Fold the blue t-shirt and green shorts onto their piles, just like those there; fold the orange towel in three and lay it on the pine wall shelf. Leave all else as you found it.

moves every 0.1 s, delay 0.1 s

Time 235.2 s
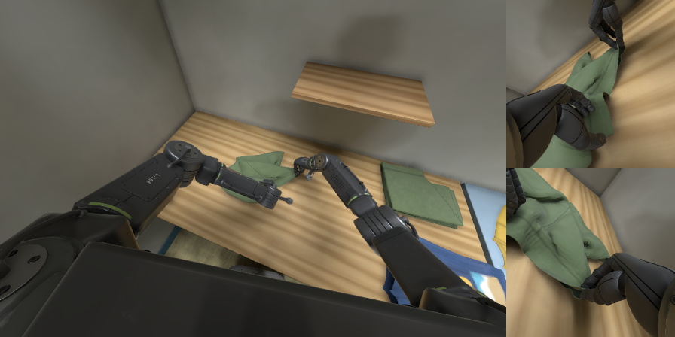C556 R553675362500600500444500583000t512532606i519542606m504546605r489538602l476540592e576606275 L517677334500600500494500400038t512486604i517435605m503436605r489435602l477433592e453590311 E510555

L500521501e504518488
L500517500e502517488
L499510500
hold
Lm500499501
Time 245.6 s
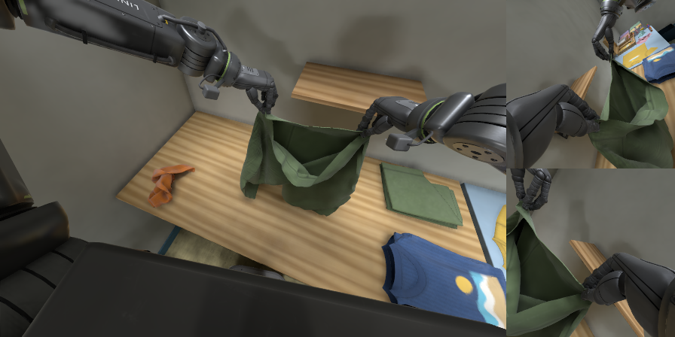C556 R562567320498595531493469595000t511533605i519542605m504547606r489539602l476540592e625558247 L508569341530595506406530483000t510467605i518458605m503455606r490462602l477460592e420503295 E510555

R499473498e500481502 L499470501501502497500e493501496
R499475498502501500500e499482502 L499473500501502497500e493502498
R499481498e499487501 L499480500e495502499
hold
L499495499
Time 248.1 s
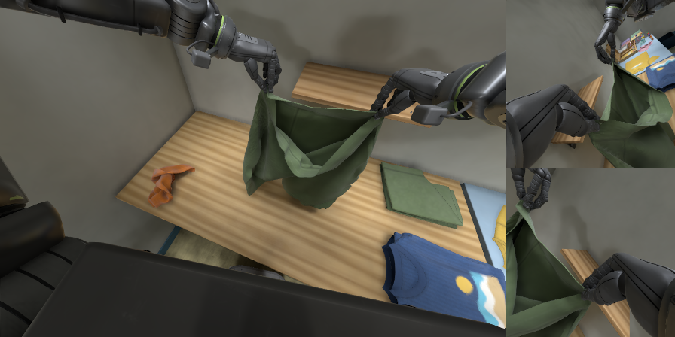C556 R562556320498594534494466594000t511533605i519542605m504547606r489539602l476540592e625550248 L508556342534594505407534486000t510467605i518458605m503455606r490462602l477460592e417502292 E510555

hold
hold
hold
hold
hold
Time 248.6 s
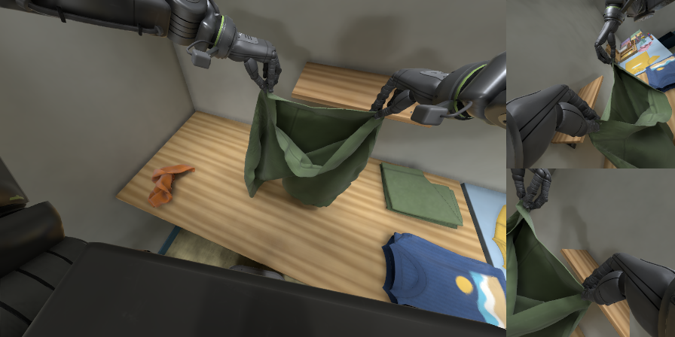C556 R562556320498594534494466594000t511533605i519542605m504547606r489539602l476540592e625550248 L508556342534594505407534486000t510467605i518458605m503455606r490462602l477460592e417502292 E510555

hold
hold
hold
hold
hold
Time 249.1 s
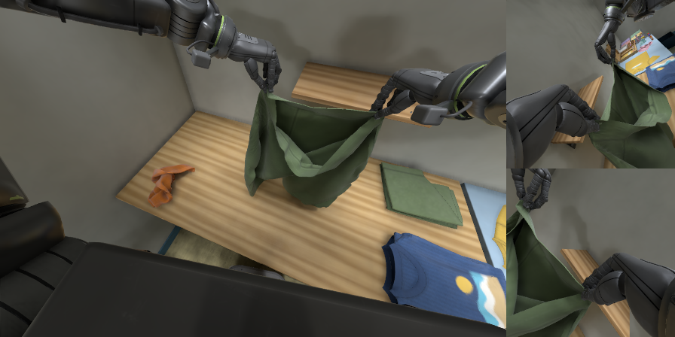C556 R562556320498594534494466594000t511533605i519542605m504547606r489539602l476540592e625550248 L508556342534594505407534486000t510467605i518458605m503455606r490462602l477460592e417502292 E510555

hold
hold
hold
hold
hold
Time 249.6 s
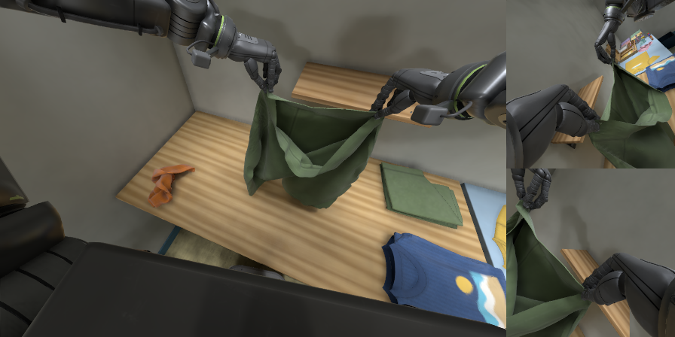C556 R562556320498594534494466594000t511533605i519542605m504547606r489539602l476540592e625550248 L508556342534594505407534486000t510467605i518458605m503455606r490462602l477460592e417502292 E510555

hold
hold
hold
hold
hold
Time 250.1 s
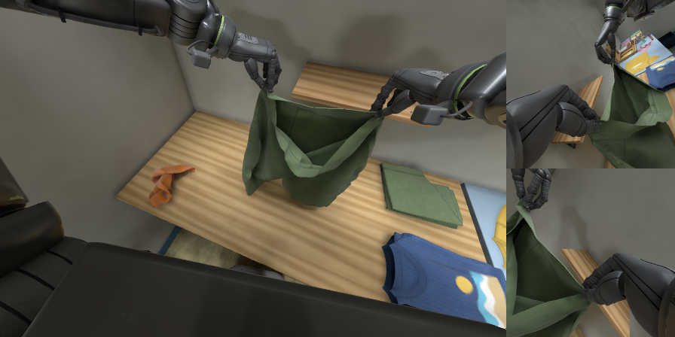C556 R562556320498594534494466594000t511533605i519542605m504547606r489539602l476540592e625550248 L508556342534594505407534486000t510467605i518458605m503455606r490462602l477460592e417502292 E510555

hold
hold
hold
hold
hold
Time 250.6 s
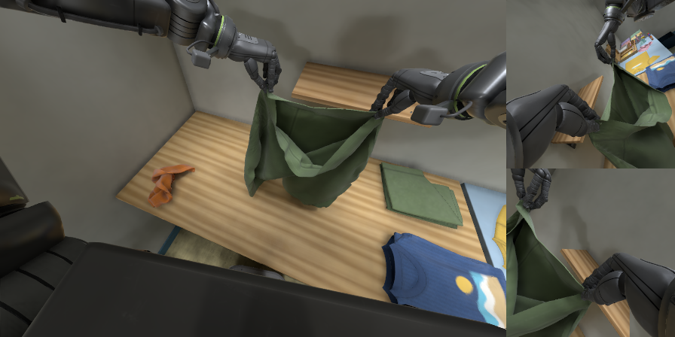C556 R562556320498594534494466594000t511533605i519542605m504547606r489539602l476540592e625550248 L508556342534594505407534486000t510467605i518458605m503455606r490462602l477460592e417502292 E510555

hold
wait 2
R500496499 L501503498498497500500
R500493499e500495500 L503507498495494500500e502503504
R500490499e500492500 L506511497492490500500e504502504
R499489498e500490499 L507513496491488499500e507500504
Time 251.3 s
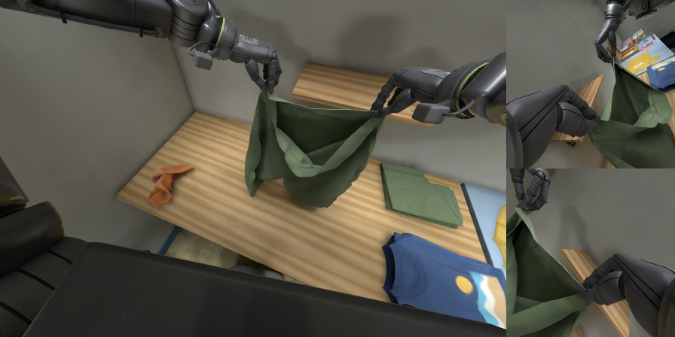C556 R562555320498594534494466594000t511533605i519542605m504547606r489539602l476540592e625549248 L509557342534594504407534483000t510467605i518458605m503455606r490462602l477460592e417502293 E510555

R499488498e499491500 L509515495490486499500e512496503
R499487498e499491500 L510517494489485500500e515494503
R500486498e499491501 L512519493488484500500e518494504
R500486498e499490500 L514520493488483500500
R500486499e499490500 L515522492487483498500
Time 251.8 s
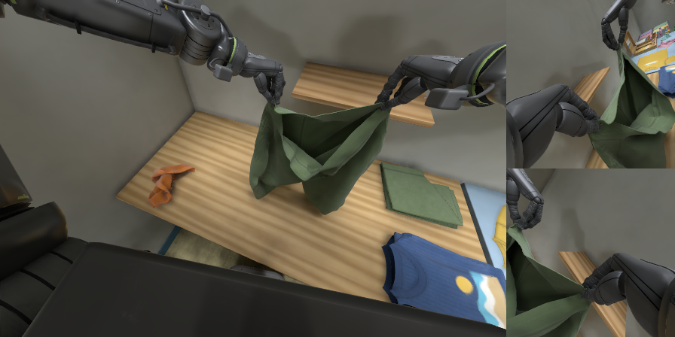C556 R562550320498594534494466594000t511533605i519542605m504547606r489539602l476540592e625545248 L513564340534594496413530460000t510467605i518458605m503455606r490462602l477460592e422501294 E510555

R499485499e498489501 L516523491487484496500
R499485499e499491501 L516524490487484494500
R498484498e499491501 L517524489487485494500
R498485498e498490501 L517524488487485494500
R498486498e498490501 L518523487487486494500
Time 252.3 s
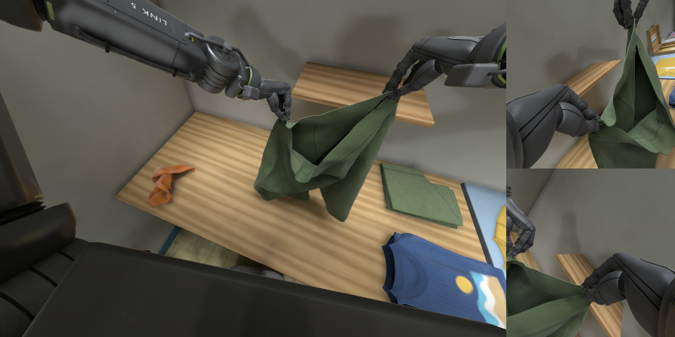C556 R562545320498594534494466594000t511533605i519542605m504547606r489539602l476540592e624541248 L520572337540591488425524438000t510467605i518458605m503455606r490462602l477460592e427503298 E510555

R499487498e498491500 L518522487488487494500
R499487499e499492500 L518521487489488494500
R499488499e499492499 L516520488490488494500
R498490499e499492499 L514517489492490495500
R498493499 L509511492494493497500
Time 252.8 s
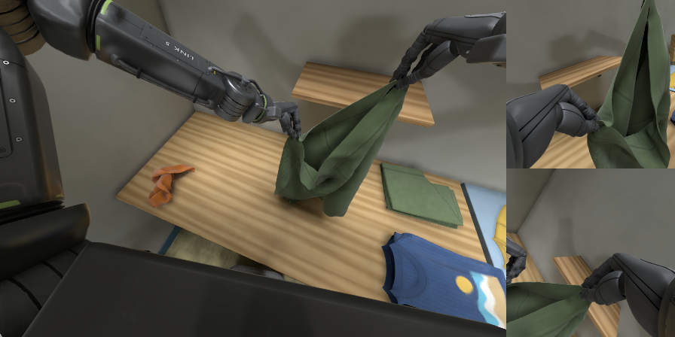C556 R562540320498594534494466594000t511533605i519542605m504547606r489539602l476540592e624537247 L529583332551584481443517420000t510467605i518458605m503455606r490462602l477460592e431511306 E510555

L504505495
R499497498
hold
hold
hold
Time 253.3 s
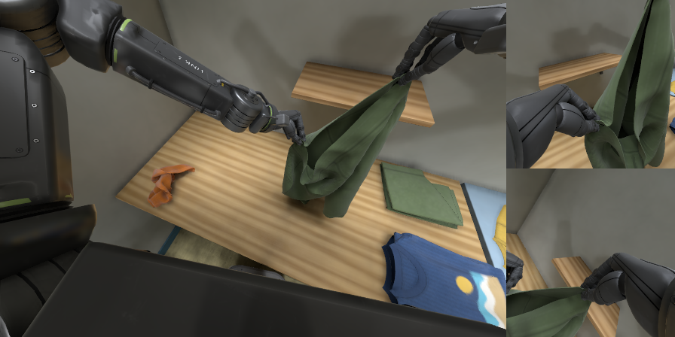C556 R562538320498594534494466594000t511533605i519542605m504547606r489539602l476540592e623535247 L531585330555581479448513416000t510467605i518458605m503455606r490462602l477460592e432514308 E510555

hold
hold
hold
hold
hold
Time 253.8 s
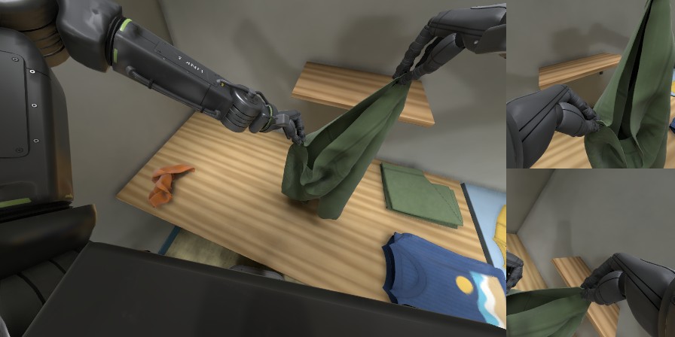C556 R562538320498594534494466594000t511533605i519542605m504547606r489539602l476540592e623535247 L531585330555581479448514416000t510467605i518458605m503455606r490462602l477460592e432514308 E510555

Lt505482492i499506497m501501498r498492502l497493502
Lt503508500i500483502m500483501r498475503l497479503
Lt503530500i500467500m501474500r500463501l499466500
L499500499t503535500i499469500m501471499r500470498l502473497
Li499477498r502483497l503483496
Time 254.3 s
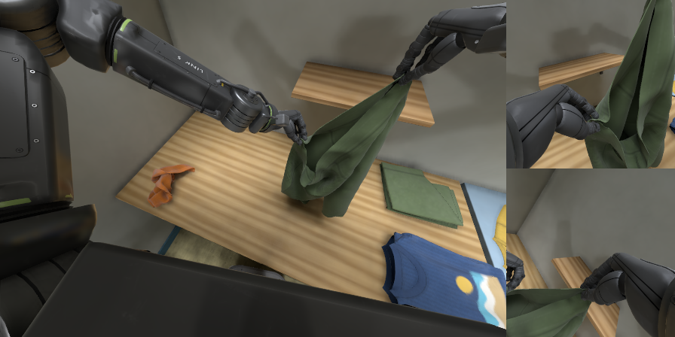C556 R562538320498594534494466594000t511533605i519542605m504547606r489539602l476540592e623535247 L531585330555581479448514416019t512474605i518444607m503441606r488440605l473440595e432514308 E510555

Lt500512498i500491498m500491499r501493498l503493498
Lt500503499i500496499l501493498
Ll500494498
hold
L498499499
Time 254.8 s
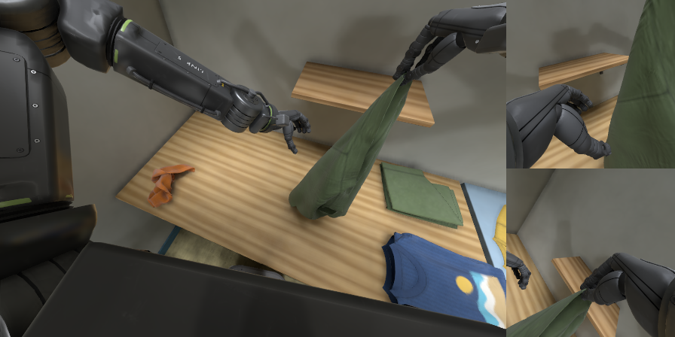C556 R562538320498594534494466594000t511533605i519542605m504547606r489539602l476540592e623535247 L532586330555581479448514416065t513500604i517422605m503422605r489422602l477423591e432514308 E510555

L494502499499498498500
L489505500498496497500
L484508501496495495500e475527507
L481510501495494494500e469534507
L479512501494493493500
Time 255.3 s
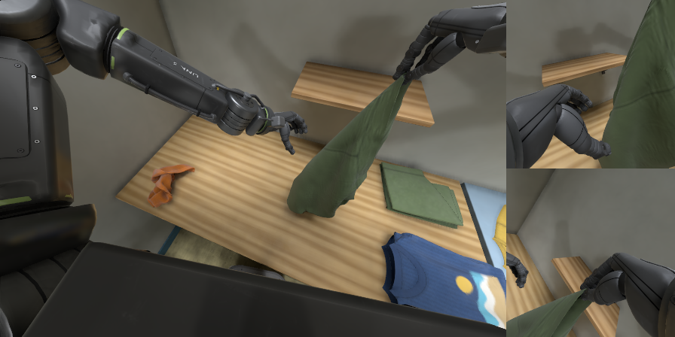C556 R562538320498594534494466594000t511533605i519541605m504547606r489539602l476540592e623535247 L529587330557579480451513414065t513500604i517421605m503422605r489422602l477420590e428518310 E510555

L477514501494492493500
L477516500493491493500
L477518499493491492500
L478520498493491492500
L478521498493491491500
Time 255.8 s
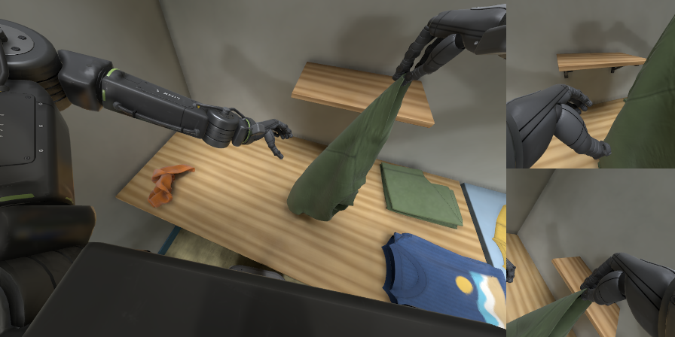C556 R562538320498594534494466594000t511533605i519541605m504547606r489539602l476540592e624535247 L521593331567571480463509408065t513500604i517421605m503422605r489422602l477420590e415534310 E510555

L478523497493490491500
L478524497494490490500
L479525496495490490500
L480526495496490490500
L482526494497490490500e478551477
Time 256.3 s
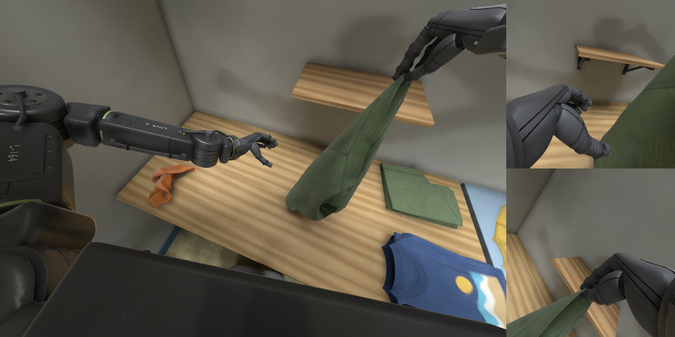C556 R562538320498594534494466594000t511533605i519541605m504547606r489539602l476540592e624535247 L513602330579559484477504403065t513500604i517421605m503422605r489422602l477420590e403553306 E510555

L483526493497490491500e480551474
L484526493497491491500e484547473
L485525493497492492500e488541474
L488523494497493493500e491537475
L490521494498493494500e493533476
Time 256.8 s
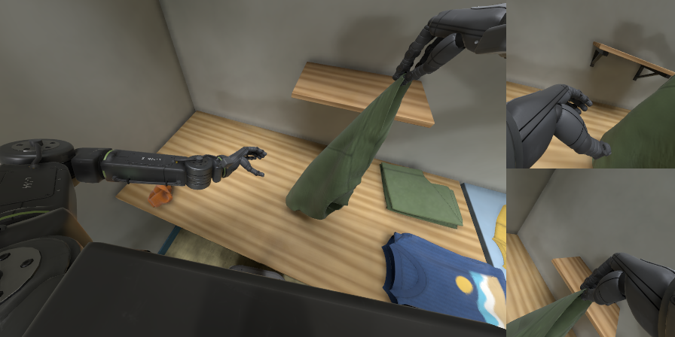C556 R562538320498594534494466594000t511533605i519541605m504547606r489539602l476540592e624535247 L506613329587548493491502400065t513500604i517421605m503422605r489422602l477420590e395573295 E510555

L493515495499495495500
hold
hold
hold
hold
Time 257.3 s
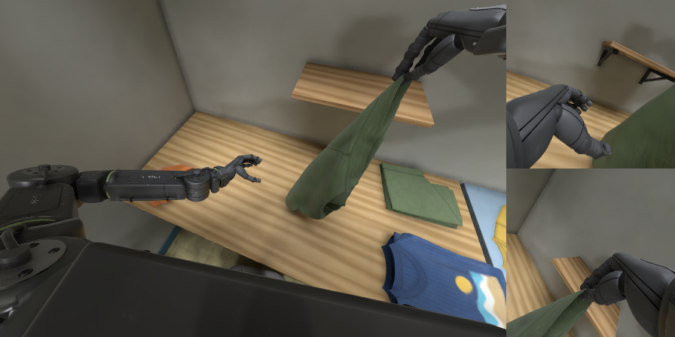C556 R562539320498594534494466594000t511533605i519541605m504547606r489539602l476540592e624536247 L503619327591542497497500400065t513500604i517421605m503422605r489422602l477420590e393582289 E510555

hold
hold
hold
L500499500
hold
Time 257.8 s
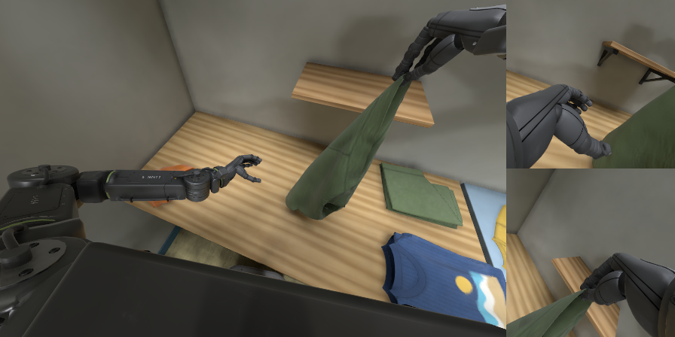C556 R562539320498594534494466594000t511533605i519541605m504547606r489539602l476540592e624536247 L504619327591542497497500400065t513500604i517421605m503422605r489422602l477420590e393582289 E510555

hold
hold
hold
hold
hold
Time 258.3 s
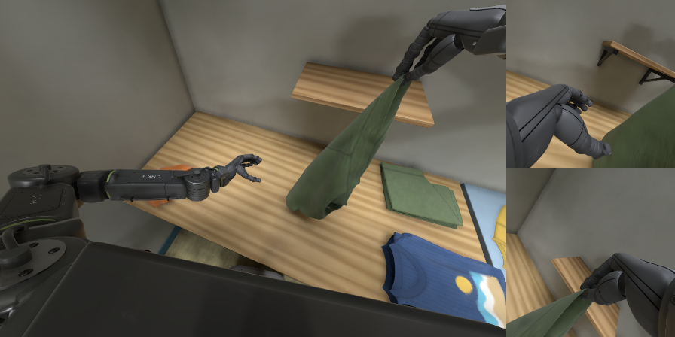C556 R562539320498594534494466594000t511533605i519541605m504547606r489539602l476540592e624536247 L504619328591542497497500400065t513500604i517421605m503422605r489422602l477420590e393582289 E510555

hold
hold
hold
hold
hold
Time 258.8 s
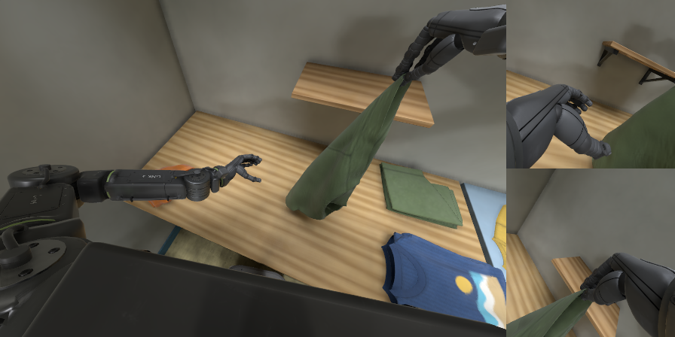C556 R562539320498594534494466594000t511533605i519541605m504547606r489539602l476540592e624536247 L504619328591542497497500400065t513500604i517421605m503422605r489422602l477420590e393582289 E510555

hold
hold
hold
hold
hold
hold
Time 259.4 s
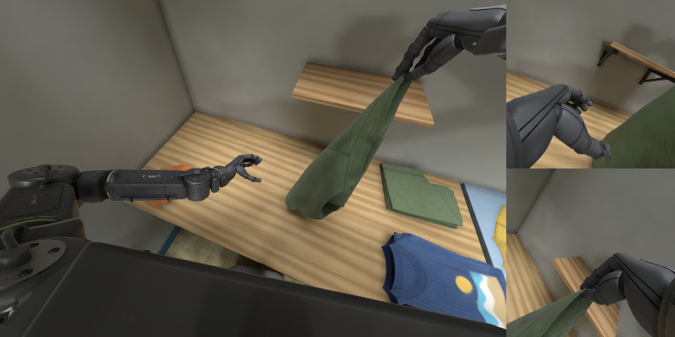C556 R562539320498594534494466594000t511533605i519541605m504547606r489539602l476540592e624536247 L504619328591542497497500400065t513500604i517421605m503422605r489422602l477420590e393582289 E510555

hold
hold
hold
hold
hold
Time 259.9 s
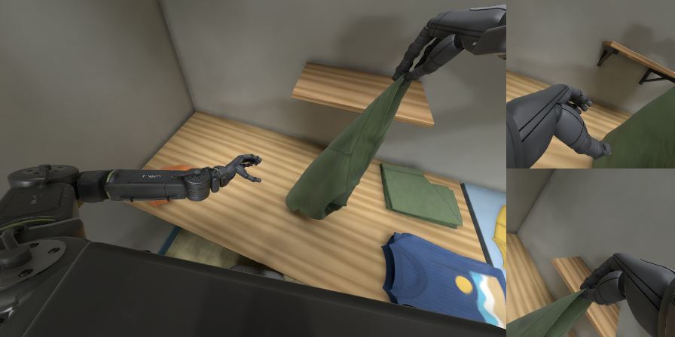C556 R562539320498594534494466594000t511533605i519541605m504547606r489539602l476540592e624536247 L504619328591542497497500400065t513500604i517421605m503422605r489422602l477420590e393582289 E510555

hold
hold
hold
hold
hold
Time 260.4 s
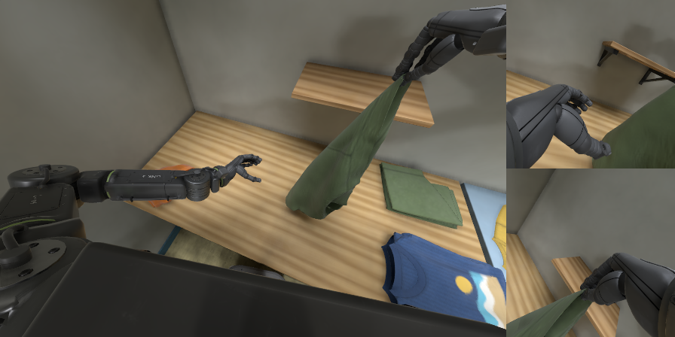C556 R562539320498594534494466594000t511533605i519541605m504547606r489539602l476540592e624536247 L504619328591542497497500400065t513500604i517421605m503422605r489422602l477420590e393582289 E510555

R499496500499503501500 L500499497500499500500
R499494503498505502500e495490506 L501498496
R499492505496507502500e493482506 L501497495500498500500e501505498
R499491506495508502500e491476504 L501497495e500507497
R499489506495510502500e490472503 L501496495500498500500e501506497
R498489507495510503500e488470502 L501496494500498500500
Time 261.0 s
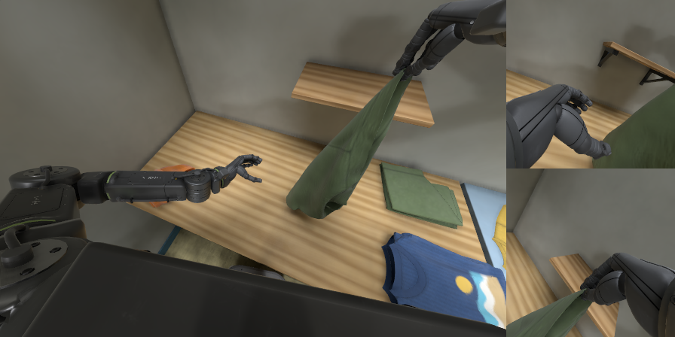C556 R562537322498595530501470595000t511533605i519541605m504547606r489539602l476540592e622531249 L504618327591542499499500400065t513500604i517421605m503422605r489422602l477420590e393583288 E510555

R498489507494511503500e486469502 L501496494500497500500
R499490508494511503500e485469501 L501496494500497500500
R499490508493512503500e484469501 L502496494500497500500
R499490508493512504500e482469501 L502495493500497500500
R499491507493513504500e481470501 L502495493500497500500
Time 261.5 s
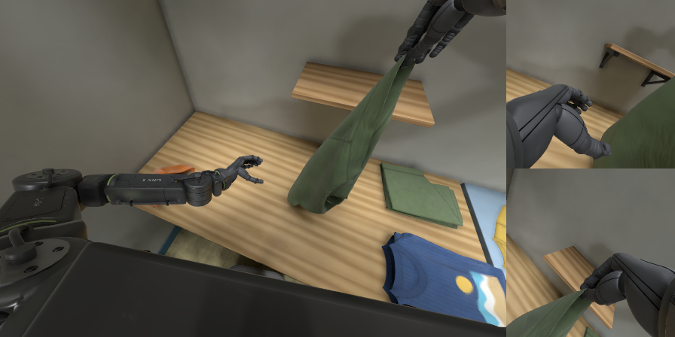C556 R562533325498597523516478596000t511533605i519541605m504547606r489539602l476540592e616518249 L505616325591542502502500400065t513500604i517421605m503422605r489422602l477420590e394584288 E510555

R498492507493513504500e480471501 L502495492500497500500
R498494506494514504500e480473502 L502495493500497500500
R498496506495515503500e480475502 L502495492500497500500
R498498505498516503500e481478501 L502495493500497500500
R498499505499516503500e481480501 L503495492500497500500
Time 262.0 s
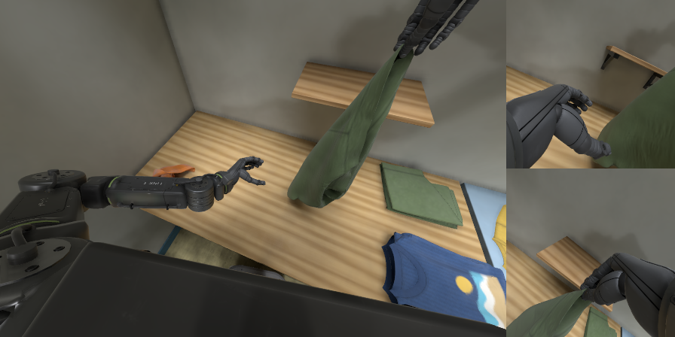C556 R561531329495599513537490592000t510533605i519541605m504547606r489539602l476540592e608506250 L506615323590543506507500400065t513500604i517421605m503422605r489422602l477420590e395586288 E510555

R498499504501516503500t506530485e482482501 L503495492500496500500
R499498504501516503500e481482501 L502495492500496500500
R498498504501516503500e480483502 L502495493500496500500
R498498504501516503500e479483502 L503495493500497500500
R498498504501516503500e478484502 L503495493500497500500
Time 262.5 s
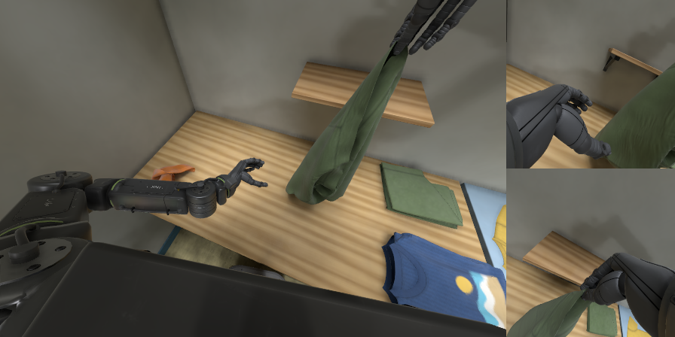C556 R560531332493599514558493581000t510533605i519541605m504547606r489539602l476540592e601498250 L507613320590543511512500401065t513500604i517421605m503422605r489422602l477420590e396588289 E510555

R498499503500516503500e478484503 L502495493500497500500
R498499503500516503500e478485503 L502495493501497500500
R498499502501515503500e478486503 L502495493501497500500
R498498502501515503500 L503496493500497500500
R498498501501514502500e479489502 L502496493500497500500
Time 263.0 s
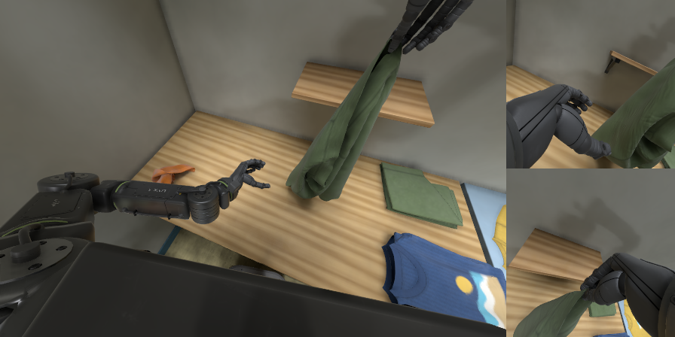C556 R559531334492598516575495566000t510533605i519541605m504547606r489539602l476540592e592492250 L508611318589543515517500401065t513500604i517421605m503422605r489422602l477420590e398590289 E510555

R498499501500513502500e479489502 L502496493
R498499501500512502500e479489501 L502496494500497500500
R498498500501512502500 L502496494
R499498500501511502500e482492502 L502496494500498499500
R499499499501510502500 L502496495500498500500
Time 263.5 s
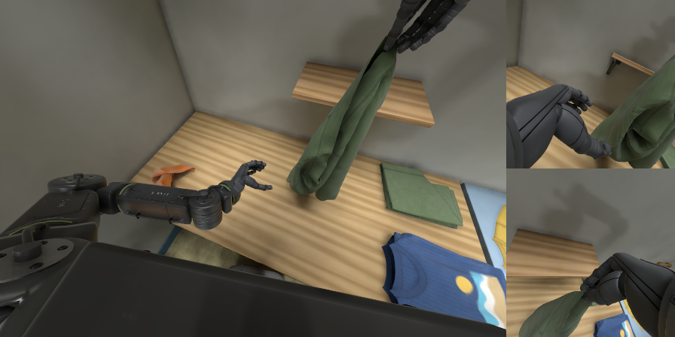C556 R559531335492598518586498550000t509534605i519541605m504547606r489539602l476540592e584487251 L509609316588543519521500402065t513500604i517421605m503422605r489422602l477420590e401592290 E510555

R499499499500509502500e484494501 L502497495500498500500
R499498499
R500498499500504501500
hold
hold
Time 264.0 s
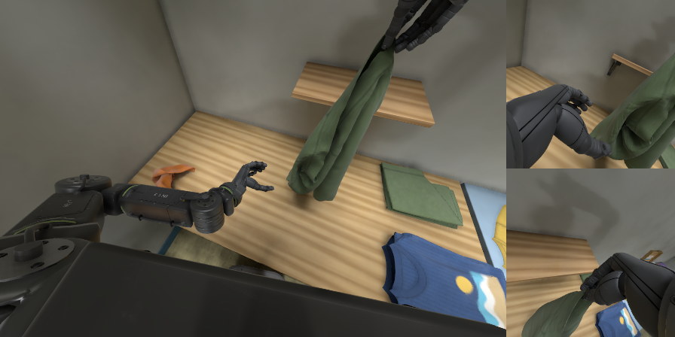C556 R558530335492598519592500540000t509534605i519541605m504547606r489539602l476540592e579485251 L509608314588543521523500403065t513500604i517421605m503422605r489422602l477420590e402594290 E510555

R500499498
hold
hold
L500499499
hold
hold
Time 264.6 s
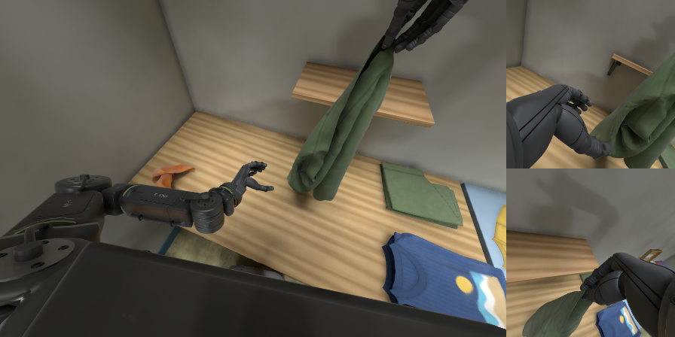C556 R558530335492598519592500539000t509534605i519541605m504547606r489539602l476540592e578485251 L509608314588543521523500403065t513500604i517421605m503422605r489422602l477420590e402594290 E510555

hold
hold
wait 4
R498499500501501501500 L500499499501497499500t500494500i500505500m500504500r500503500l500503501
R495499502501502502500 L499499501501495499500t500488500i500511500m500510500r500509500l500509502e505510495
R492499505501503503500 L499499501501493499500t500496500i500502500m500501500r500507500l500506501
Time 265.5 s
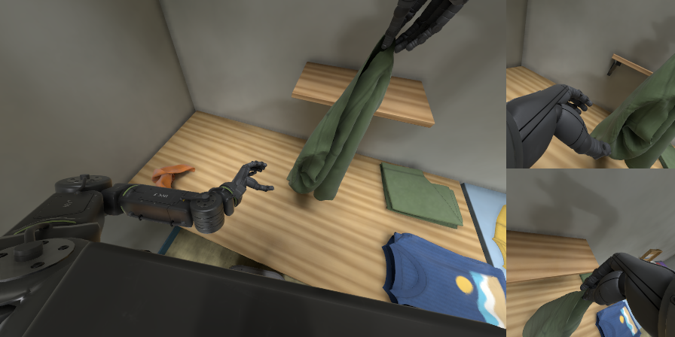C556 R558530336492598519592500539000t509534605i519541605m504547606r489539602l476540592e578485251 L509608315588542521524500403063t513499604i517422605m503423605r489422602l477421590e402594290 E510555

R491499506501504504500 L498499502501491499500t501488500i500506500m500503500r500507500l500506500e509517492
R490499506502505504500 L498499503501490499500t500496500i500504500m500504500r500502500l500503500
R489498507502505504500 L498499503501489499500t500496500m500505500r500504500l500504500e512520491
R489499507503506505500 L498499503501489499500i500504500m500505500r500503500e514522488
R488499508503506505500 L498499503501488498500t500494500i500503500m500501500e515527482
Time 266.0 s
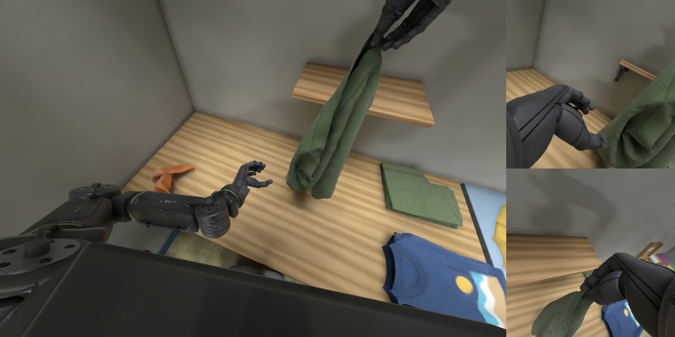C556 R554531339488597522594504534000t509534605i519541605m504547606r489539602l476540592e575485254 L508608316585541533535501407043t513487604i517432605m503431605r489431602l477431592e406600287 E510555

R488499508503506505500 L498498504501488498500t501484497i500508499m500503499e519535470
R487499508503506505500e486501510 L498498504502487498500t500498500i500502500m500501500e523541459
R487499509502507506500e486501510 L498499504502486499500t500506500i500498500m500501500e527542453
R486498509503507506500 L497499504502485499500e530538453
R486498509503507506500 L497499504501485498500e533532455
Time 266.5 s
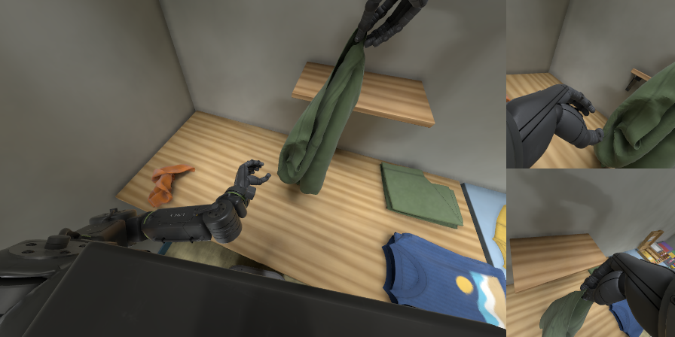C556 R549531343483595527596510525000t509534605i519541605m504547606r489539602l476540592e570486258 L508607319579538548551501414034t513481604i517437605m503434605r489434602l477432592e414614274 E510555

R486499510503507506500 L497499505501486498500e534527459
R486499510503507506500 L498499505502486498500e534522463
R486499510503507506500 L497499505502486499500e534518467
R486499509503506506500 L498499504502486499500e534514471
R486499508503506506500 L498499504501486499500e533511474
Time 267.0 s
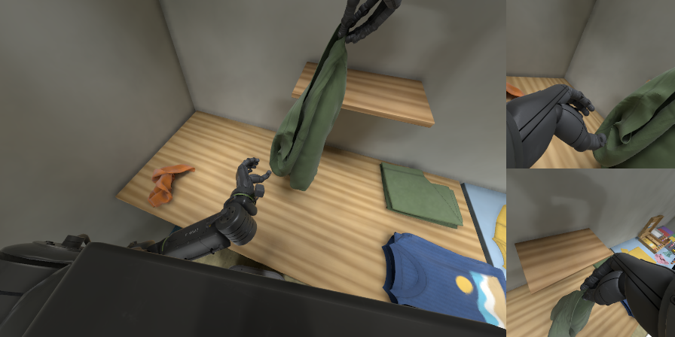C556 R543530348478592532597517516000t509534605i519541605m504547606r489539602l476540592e565487263 L506607322569536563568501426040t513487604i517434605m503434605r489434602l477432592e427626258 E510555

R487499508503506505500e486503509 L498498504501486498500e533509477
R487499508502506505500e485503509 L498498504501487498500e532507478
R487499508502506505500e485504509 L498498504502488498500e530505481
R488499508502506505500 L499499504502488499500e528503484
R489499507502505504500 L499499503501489499500e526502487
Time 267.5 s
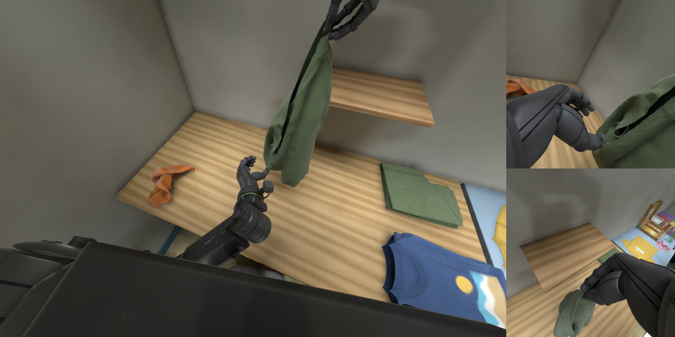C556 R537531353474589537597525508000t509534605i519541605m504547606r489539602l476540592e560488267 L505607325556533576580501441040t513487604i517434605m503434605r489434602l477432592e441629248 E510555

R490499506502505504500 L499499503501490499500e524501488
R491499505502504504500 L499499502501491499500
R492499504502504504500 L499499502501492499500e520500490
R494498503 L499499501501494499500
hold
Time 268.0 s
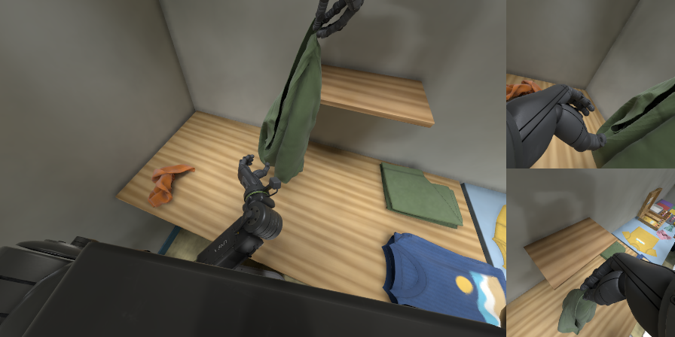C556 R533531356472587541595530502000t509534605i519541605m504548606r489539602l476540592e556490269 L504606327545532584588500453040t513487604i517434605m503434605r489434602l477432592e450630243 E510555

R499498499
hold
hold
hold
hold
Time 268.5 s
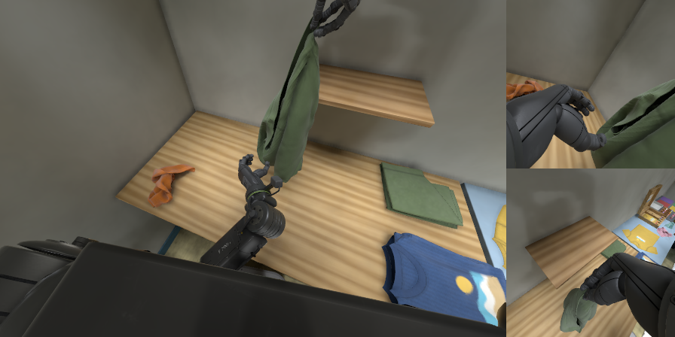C556 R532531357471586542595531501000t509534605i519541605m504548606r489539602l476540592e556490270 L504606327542531585589500455040t513487604i517434605m503434605r489434602l477432592e452630241 E510555

hold
R501499498
hold
hold
hold
